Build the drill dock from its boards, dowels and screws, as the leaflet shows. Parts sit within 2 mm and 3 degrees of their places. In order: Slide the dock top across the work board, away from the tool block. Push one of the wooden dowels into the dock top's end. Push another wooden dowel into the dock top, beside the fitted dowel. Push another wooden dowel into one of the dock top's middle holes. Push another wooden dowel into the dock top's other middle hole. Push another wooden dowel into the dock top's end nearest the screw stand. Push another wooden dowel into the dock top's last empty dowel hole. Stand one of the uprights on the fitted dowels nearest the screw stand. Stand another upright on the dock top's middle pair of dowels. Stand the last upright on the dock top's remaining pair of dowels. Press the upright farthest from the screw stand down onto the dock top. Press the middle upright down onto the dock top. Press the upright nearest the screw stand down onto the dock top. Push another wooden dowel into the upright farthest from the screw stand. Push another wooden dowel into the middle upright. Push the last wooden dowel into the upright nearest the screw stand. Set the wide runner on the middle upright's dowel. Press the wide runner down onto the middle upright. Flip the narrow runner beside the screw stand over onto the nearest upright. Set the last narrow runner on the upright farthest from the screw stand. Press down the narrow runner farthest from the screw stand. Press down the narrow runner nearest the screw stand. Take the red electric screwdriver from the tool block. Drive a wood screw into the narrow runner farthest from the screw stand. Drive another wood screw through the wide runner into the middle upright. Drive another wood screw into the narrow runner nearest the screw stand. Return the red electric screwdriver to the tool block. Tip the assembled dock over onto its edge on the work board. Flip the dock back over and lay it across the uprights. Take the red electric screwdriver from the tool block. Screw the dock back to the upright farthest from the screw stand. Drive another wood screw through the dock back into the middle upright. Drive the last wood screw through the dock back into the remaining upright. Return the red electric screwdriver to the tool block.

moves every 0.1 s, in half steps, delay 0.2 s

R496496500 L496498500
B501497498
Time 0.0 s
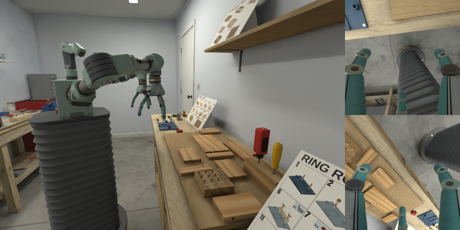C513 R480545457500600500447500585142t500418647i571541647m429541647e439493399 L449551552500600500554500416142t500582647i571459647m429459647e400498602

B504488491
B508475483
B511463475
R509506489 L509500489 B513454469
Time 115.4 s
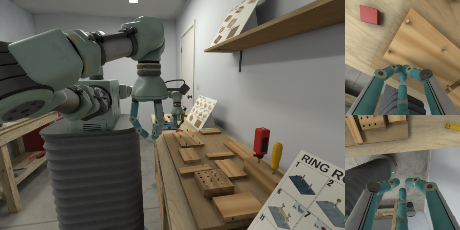C513 R486537359500600500456500410016t500484647i514508646m486508646e440502312 L510590550501600499597499475000t500508647i506497647m494497647e450524588

hold
hold
hold
hold
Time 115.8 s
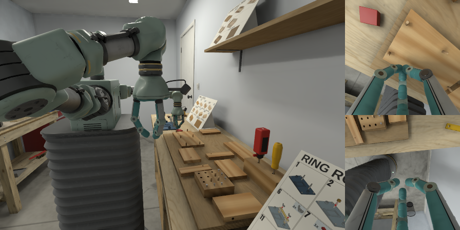C513 R487537360500600500456500410016t500484647i514508646m486508646e440502313 L511591550501600499597499475000t500508647i506497647m494497647e450524588

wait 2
Lm505503497
R498500500502502500500 Lt500497498
R500504500504504500500
R504508500508510501500
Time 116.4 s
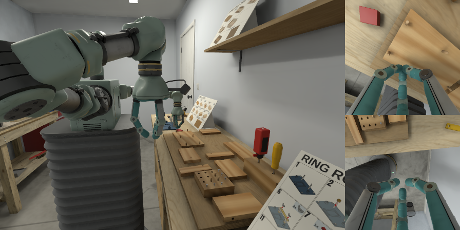C513 R487537360500600500456500410016t500484647i514508646m486508646e440502312 L511591550501600499597499475000t500508647i506497647m494497647e450524588

R508514503510514501500e508524497
R514522505514518501500e510536495 Lt500496498
R518528507518522503500e514546495
R523534512522526506500e522558496
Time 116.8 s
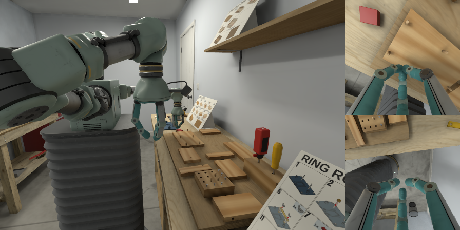C513 R488538360500600503452503412016t500484647i514508646m486508646e441505312 L510591550501600499597499475000t500508647i506497647m494497647e450524588

R531538518523528508500e532566498
R536542529525530508500
R543544539525530510500e552576508 Le504500500
R547544550525530512500e563578515 Le504500500
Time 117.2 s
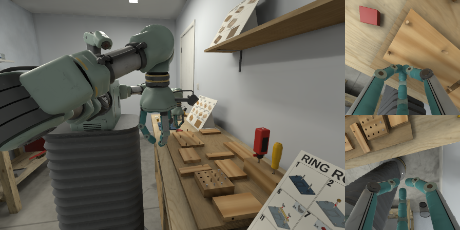C513 R492544362499599514441511420016t500484647i514508646m486508646e444513311 L510591550501600499597499475000t500508647i506497647m494497647e450524588

R554542560523528516500e578578524
R557540572521526518500e586568532
R562536587517524519500e599558543
R563530597513524519500e605544552
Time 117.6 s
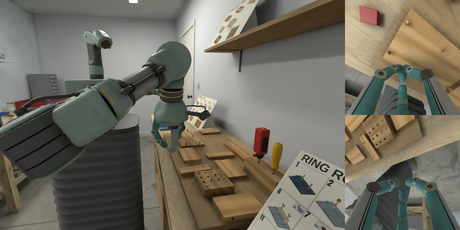C513 R500551369496596529427517433016t500484647i514508646m486508646e453525313 L510591550501600499597499475000t500508647i506497647m494497647e450524588

R562522607507522519500e612532562
R560514613501520518500e617514573
R558508615495518516500e615496579
R554502614489518513500e610480584
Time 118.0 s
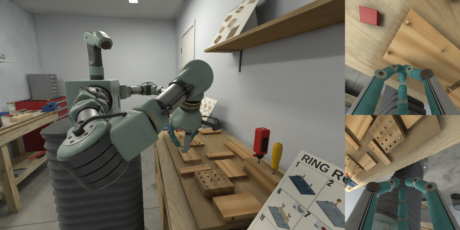C513 R510557384490592538418513445016t500484647i514508646m486508646e468533320 L511591550501600499597499475000t500508647i506497647m494497647e450525588

R548496612483518511500e606462590
R542492605479518507500e594448587
R539488597476520502500e586438588
R536484587472520498500e572430587
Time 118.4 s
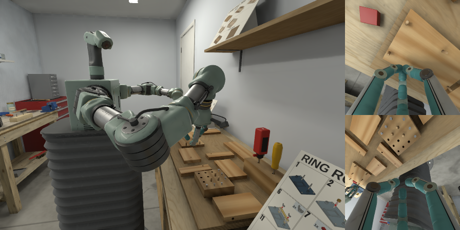C513 R520558402485593535412503453016t500484647i514508646m486508646e486531332 L511591550501600499597499475000t500508647i506497647m494497647e450524588

R535480577470520494500e562424585
R531480564471520492500e550424580
R528478552473520490500e539426573
R527478542475520488500e529428566
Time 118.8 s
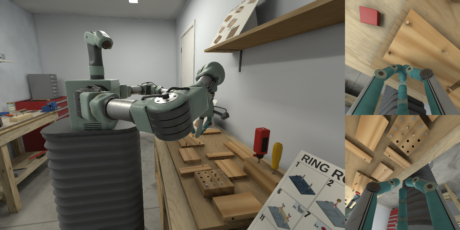C513 R527556416487597522407496463016t500484647i514508646m486508646e499520346 L510591550501600499597499475000t500508647i506497647m494497647e450524588

R524478534477518486500e522434560
R520480526481516489500e516442553
R515482517485514489500e511454543
R511486511489512491500e506464531
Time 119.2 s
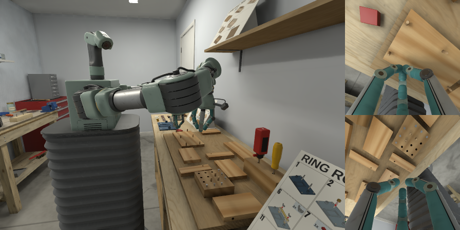C513 R532553424494599509404496474016t500484647i514508646m486508646e505508356 L510591550501600499597499475000t500508647i506497647m494497647e450524588

R508490507492508493500
R504492502
R500496500498502498500
hold
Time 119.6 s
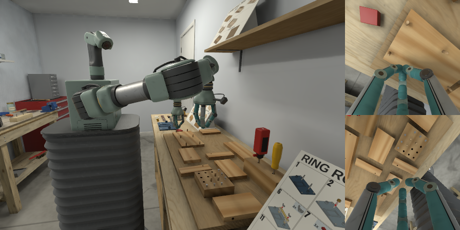C513 R535551426499600501402499481016t500484647i514508646m486508646e506502362 L510591550501600499597499475000t500508647i506497647m494497647e450524588

hold
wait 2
Lt500497498
R498498496
R498498494
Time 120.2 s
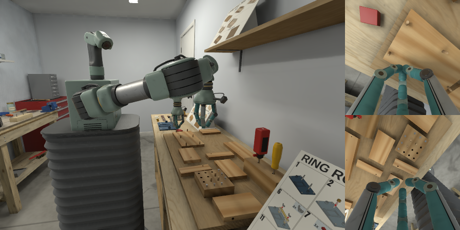C513 R535551426500600500402500482016t500484647i514508646m486508646e506501362 L510591550501600499597499475000t500508647i506497647m494497647e450524588

hold
Lt500496498
Li496503497
Lm504503497
hold
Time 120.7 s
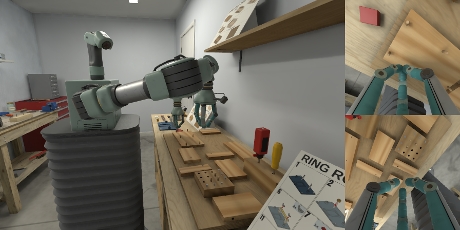C513 R535551426500600500402500482016t500484647i514508646m486508646e506501362 L510591550501600499597499475000t500508646i507497647m493497647e450524588

R500502500t500495500i505503500m495502500
R508514501t500486500i512507500m488507500
R522534504t500479500i518511500m482510500
R540560507t500475500i522513501m478513501
R557584510t500474499i524514500m476514500
R567600511t500474500i524514500m476514500
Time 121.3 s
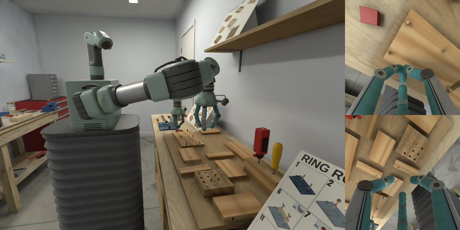C513 R537554426500600500402500482048t500467647i527516647m473516646e506502362 L510591550501600499597499475000t500508646i506497647m493497647e450524588

R571606513t500474500i524514500m476514500
R573606513t500479500i520511500m480511500
R573606513i512507499
R571606511m495503499
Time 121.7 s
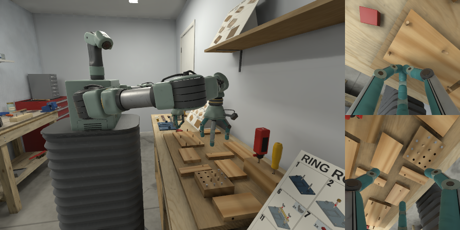C513 R548570428499600500402499482117t500433647i557533648m443533647e510511367 L511591550501600499597499475000t500508646i506497647m493497647e450524588

R569602511
R557586510
R544564507
R524536504 Lm505503497
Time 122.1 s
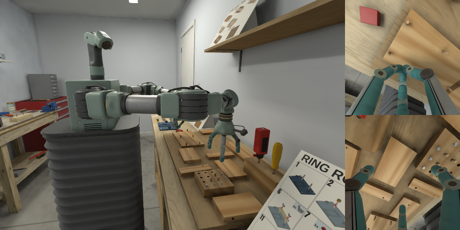C513 R560587430499600500402499482134t500425647i565538647m435537647e514521375 L510591550501600499597499475000t500508646i506497647m493497647e450524588

hold
hold
R498498498
hold
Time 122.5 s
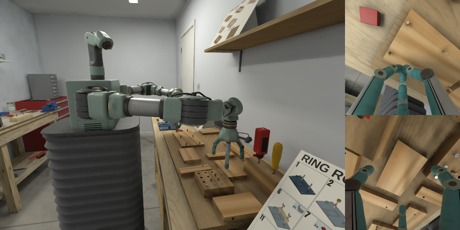C513 R564594431500600500402500482135t500425647i565538647m435537647e515526380 L510591550501600499597499475000t500508646i507497647m493497647e450524588

hold
R498514496
R496538494
R497554492
R494556494
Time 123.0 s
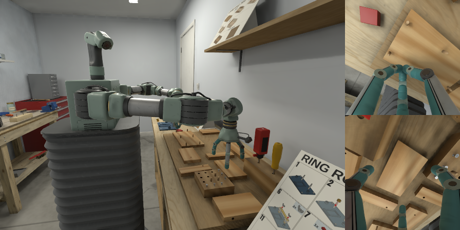C513 R565594431500600500402500482135t500425647i565538647m435537647e515526380 L510591550501600499597499475000t500508646i507497647m493497647e450524588

R496542496
R500526498
R502514498
R502514500498500500500
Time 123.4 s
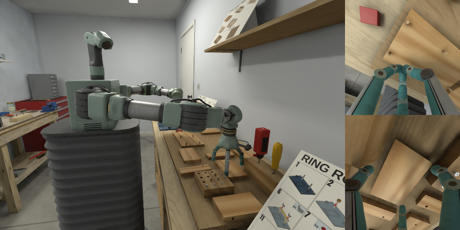C513 R564603430500600500402500482135t500425647i565538647m435538647e515532380 L510591550501600499597499475000t500508646i507497647m493497647e450524588

R500514500
hold
hold
hold
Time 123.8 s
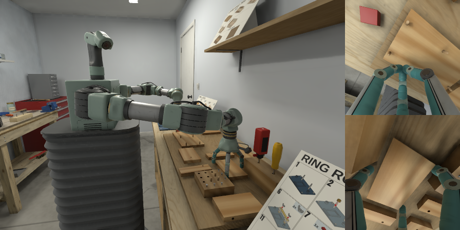C513 R565606430500600499402500482135t500425647i565538646m435538646e515533382 L510591550501600499597499475000t500508646i507497647m493497647e450524588

hold
hold
hold
hold
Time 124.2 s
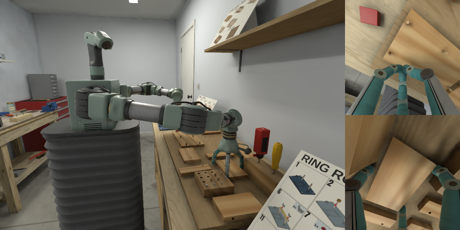C513 R565606430500600499402500482135t500425647i565538646m435538646e515534382 L510591550501600499597499475000t500508646i507497647m493497647e450524588

hold
hold
hold
hold
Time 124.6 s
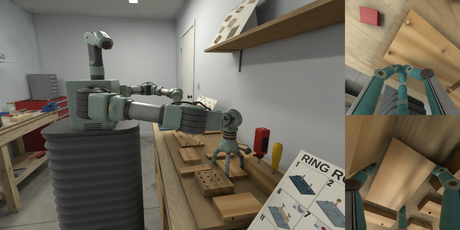C513 R565606430500600499402500482135t500425647i565538646m435538646e515534382 L510591550501600499597499475000t500508646i507497647m493497647e450524588

hold
hold
Li495504497
hold
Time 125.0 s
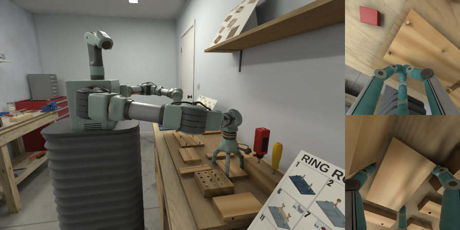C513 R565606430500600499402500482135t500425647i565538646m435538646e515534382 L510591550501600499597499475000t500508646i507497647m493497647e450524588

hold
Rt500501500i499499500m501499500
Rt500506500i495497500m505497500 Lt500499499i498502498m502501498
Lt500509500i508496500m492496500
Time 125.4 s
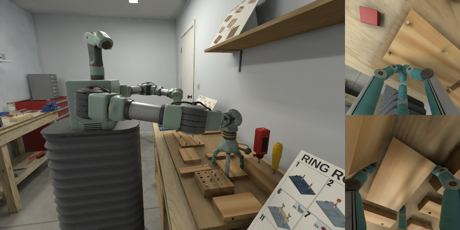C513 R565606430500600499402500482135t500425647i565538646m435538646e515534382 L510591550501600499597499475000t500508646i506497647m493497647e450524588

Ri496497500m505497500 Lt500518500i518491500m483490500
Ri496497500m505497500 Lt500519500i519489500m482489500
Rt500501500i496497500m505497500 Lt500512500i513492500
Rt500498500i495497500m500499500 Lm494496500
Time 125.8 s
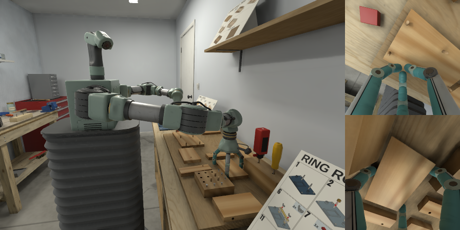C513 R565606430500600499402500482124t500430647i561535646m440535646e515534382 L510591550501600499597499475015t500517646i513494646m487493646e450524588

Ri495497500 Li501499500
Ri495497500
Rt500501500i499499500m501499500
Rt500511501i491494501m512493501 Lm501500500
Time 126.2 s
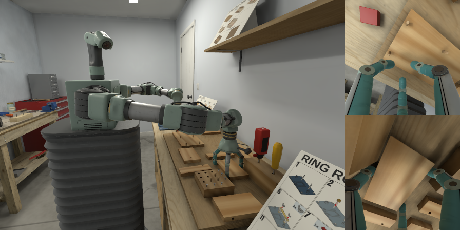C513 R565606430500600499402500482120t500428647i556533646m442534646e515534382 L510591550501600499597499475042t500529646i526486646m475486646e450524588

Rt500518502i481488501m521488501 Lt500499500i499500500
Rt500523501i475484499m525485500
R496484498t500523501i481484498m517486499 L497490490500502498500
R496462498t500527500i482484497m518485497 L496478474498504496500
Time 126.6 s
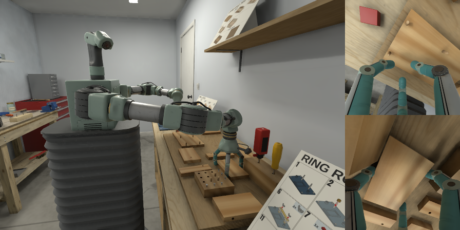C513 R565606430500600499402500482109t500430647i549531647m450532647e515534382 L510591550501600499597499475041t500529646i525486646m475486646e450524588

R494438502502502502500i484484497m517484497 L496458450497506490500
R490424505504504504500 L496440423493510485500
R481408513505506508500i490483497m512481497 L495426405491512481500
R474390520507510511500 L494418395491514479500
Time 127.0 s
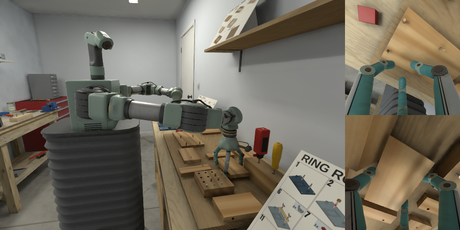C513 R565602430500600499402500482097t500431646i538530647m459532647e515531381 L510589547503600498596497473040t500528646i524486646m476486646e450524588

R468374526509512515500m511479497 L494416391492516477500
R466366530509514517500 L494416391492516477500
R459368533509516521500i492483498m510479498 L494416391489516479500
R457374539510518525500 L494416393489516479500
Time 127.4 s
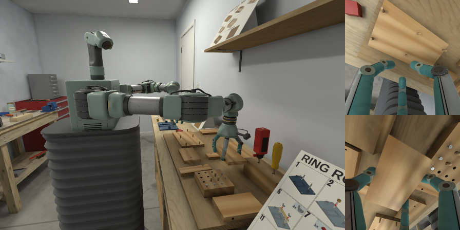C513 R562586433495600503401495487096t500431646i537529647m460532647e515522381 L510577532514599493593485467040t500528646i524486646m476486646e453520586

R448390546512524533500i493482498m510478498 L494416393489516479500
R442408552513528541500 L494416393489514479500
R431434563514534551500 L494416391489514479500
R423458571515540563500i494483498m509478498 L494416391491514479500
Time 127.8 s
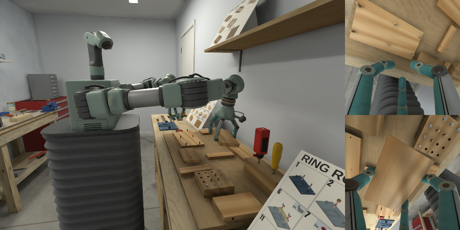C513 R555566440483598510402483496096t500430646i537529647m459531647e515512384 L509563514524596486587472460040t500528646i524486646m476486646e459516582

R412478582517546573500 L494418391492516477500
R403492587516548579500 L494418393492516477500
R399498591514546579500i495483498m508478497 L499436400491514479500
R397500591511542575500e501612512 L506462412491512483500
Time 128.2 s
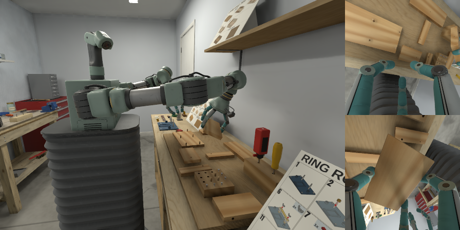C513 R543558451457587525413453513096t500429646i537528647m459530647e516513390 L509550497534592479580460455040t500528646i524486646m476486646e468510574

R408500580507532565500e497606514 L513494433e537500461
R425500565504524550500 L517518457
R449498544504514534500i497483498m507478497 L516524477498502498500
L509518491
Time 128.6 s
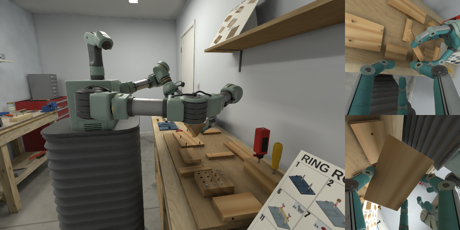C513 R527557467434561543444421526096t500429645i537528647m459530647e517529391 L510543482541587473572451451040t500528646i524486646m476486646e475506565

hold
hold
hold
hold
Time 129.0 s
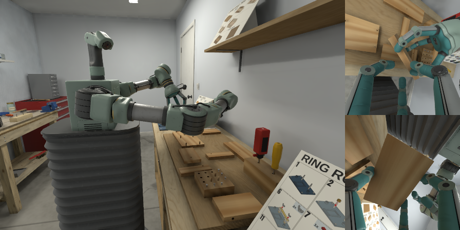C513 R522557473428550548458413527096t500428645i537527647m459529647e516536392 L512546479541587472571450451040t500528646i524486646m476486646e477507563

Ri498483498m506479497 L509514491504498498500
L517530483508496499500
L524542478
L524542480506498498500
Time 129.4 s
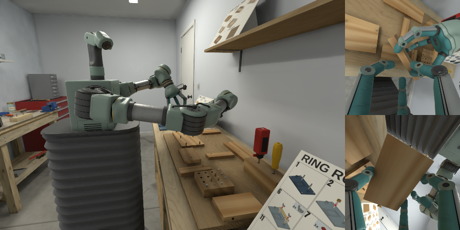C513 R521557473428550549458413527097t500428645i538527647m459529647e516537392 L513547479542586473571450451040t500528646i524486646m476486646e477507563

Ri499482498m506479498 L521540484
L517536487
L511526493
hold
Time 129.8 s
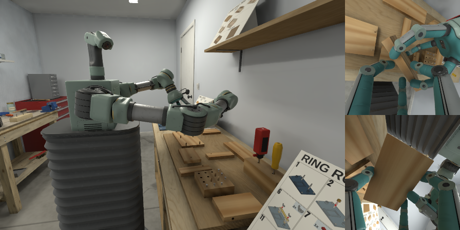C513 R522557473428550549458413527097t500428645i538527647m459529647e516537392 L517554476543587476572451450040t500528646i524486646m476486646e481510559

hold
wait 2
Lt500496500i496502500m503502500
hold
Lt500496500i496502500m503502500
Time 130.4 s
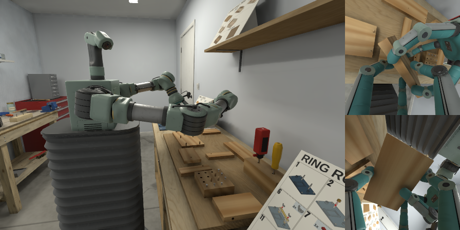C513 R521557473428550549458413527097t500428645i538527647m459529647e516537392 L518557475543587476572451450040t500528646i524486646m476486646e482512558

Lt500496500i496502500m503502500
Lt500496500i496502500m503502500
Lt500501500i496502500m503502500
Li496502500m503502500
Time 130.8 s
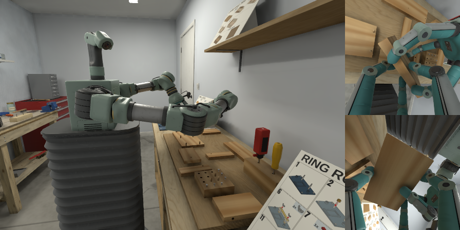C513 R521557473428550549458413527097t500428645i538527647m459529647e516537392 L518557475543587476572451450031t500523646i520489646m479488646e482512558

Li496502500m503502500
Li496502500m503502500
Li496503500m504502500
Li498501500
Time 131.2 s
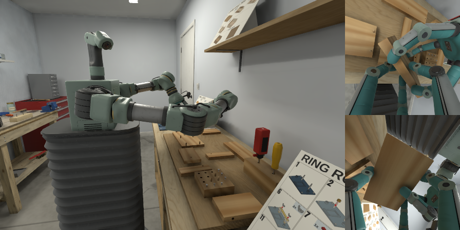C513 R521557473428550549458413527097t500428645i538527647m459529647e516537392 L518557475543587476572451450026t500524646i516491647m483490646e482512558

Li501500500m504502500
Lm504502500
Lm504503500
Lm504503500
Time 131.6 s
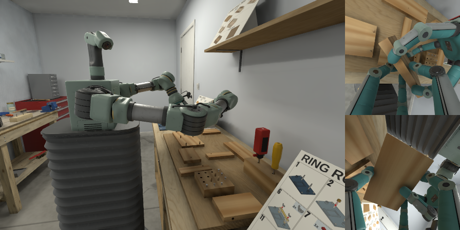C513 R522557473428550549458413527097t500428645i538527647m459529647e516537392 L518557475543587476572451450022t500524646i513492647m486491646e482512558

Lm505504500
Lm505504499
Lm506505499
Li499501499m503503498
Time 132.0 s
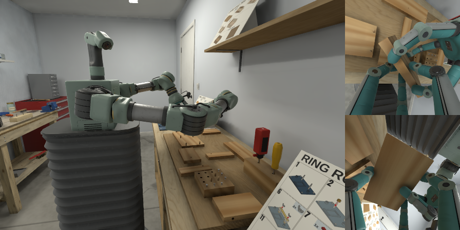C513 R522557473428550549458413527097t500428645i538527647m459529647e516537392 L518557475543587476572451450020t500525647i514491647m490493648e482512558

Lt500491497i488507494m512509492
Rt499530501i499483498 Lt500482492i478513486m522515483
Lt500476488i474515481m526518477
Li480514484m523518479
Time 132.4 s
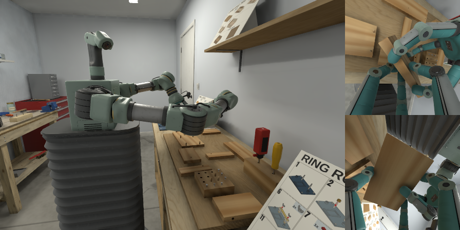C513 R522557473428550549458413527097t500428645i538527647m459529647e516536392 L518557475543587476572451450012t500523646i509493645m496494646e482512558

Li478514482
Li478514483
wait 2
Rt499515502i498494499m505492499
Rt500499500i500500501m500500501
Rt500499500i501501500m498500500
Rt500497500i503501500m497500500 Lt500477488m522519480
Rt500497500i504501500m496501500
Rt500497500i512504500m488504500
